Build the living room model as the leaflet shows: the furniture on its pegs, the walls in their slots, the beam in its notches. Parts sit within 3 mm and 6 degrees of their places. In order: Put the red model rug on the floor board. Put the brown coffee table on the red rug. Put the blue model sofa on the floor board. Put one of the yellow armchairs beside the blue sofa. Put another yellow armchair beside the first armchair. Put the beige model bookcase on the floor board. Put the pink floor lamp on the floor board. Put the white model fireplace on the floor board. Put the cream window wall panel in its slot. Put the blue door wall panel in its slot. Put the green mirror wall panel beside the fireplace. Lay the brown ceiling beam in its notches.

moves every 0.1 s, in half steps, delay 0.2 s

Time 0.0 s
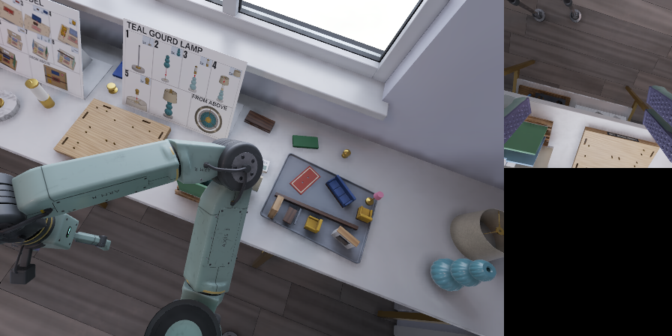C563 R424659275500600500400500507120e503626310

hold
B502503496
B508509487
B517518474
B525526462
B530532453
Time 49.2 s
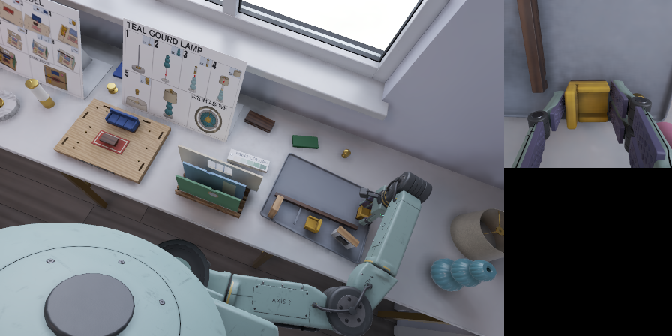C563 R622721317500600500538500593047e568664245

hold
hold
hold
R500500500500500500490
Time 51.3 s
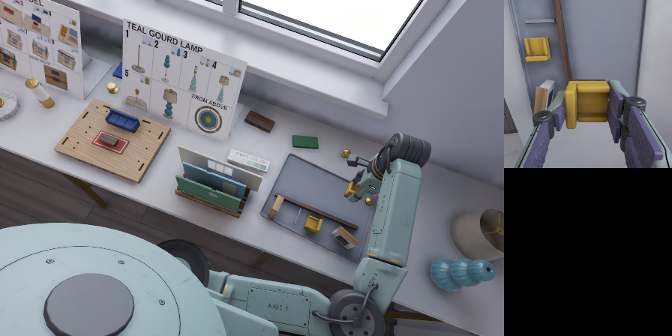C563 R592684325501600500549500587043e563643242

R386498531500520502500
R383500533502522502500
R381500532502522502500
R383502533500522502500
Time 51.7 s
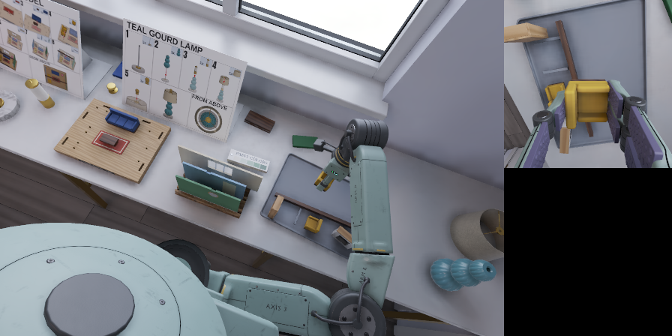C563 R568683332501600500561499579043e562639243

R383500533500524502500
R383500533500524504500e503490547
R383500533502524502500e506500555
R383502533500526502500e503496563
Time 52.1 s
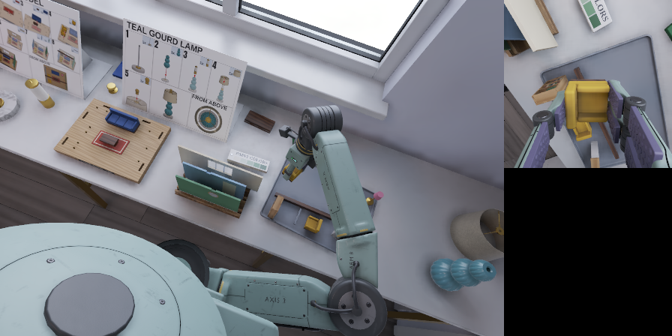C563 R544683338501600500573499568043e561634250

R383500533500526502500e501502575
R386500531500526502500e499502580
R383500533502526502500e497512590
R386500531500526500500e485494589
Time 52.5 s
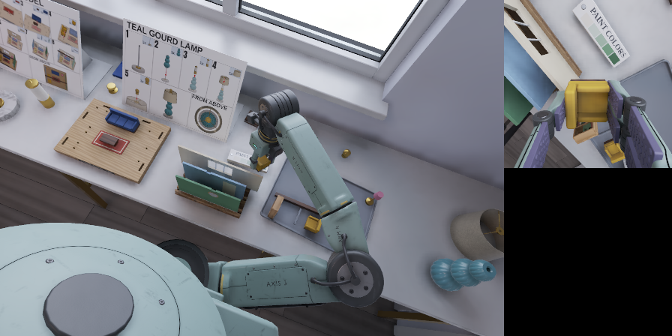C563 R517684346501600500586500551043e561634266

R384500531500526502500e479496596
R386500531500526502500e470496599
R385500533502526502500e466506605
R383500533500526500500e457504606
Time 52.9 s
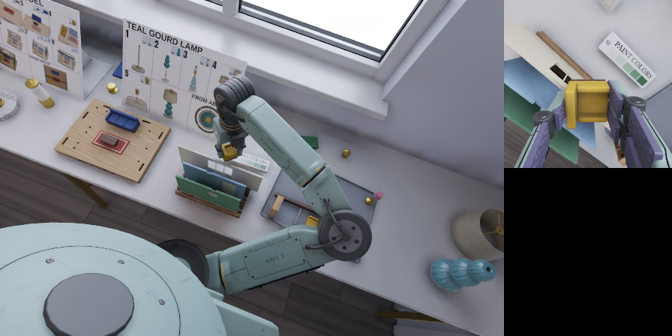C563 R497684351500600500593500537043e557633285

R386500531500526500500e449508605
R388500531502526500500e442508600
R388500531502526502500e435500589
R386500531500526502500e427510592
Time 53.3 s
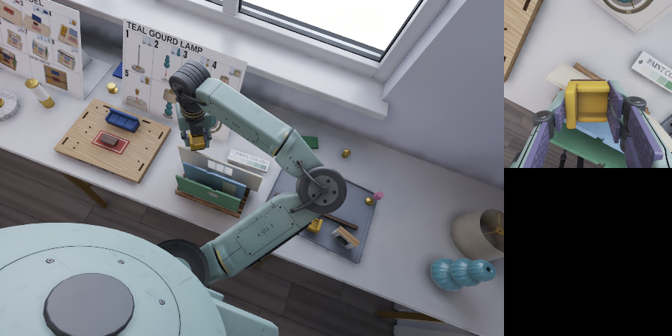C563 R473684358501600500598499519043e546634308

R386500531500524500500e417506587
R386502531502524500500e411494574
R383500533502524500500e406488565
R386498531502522502500e406512565
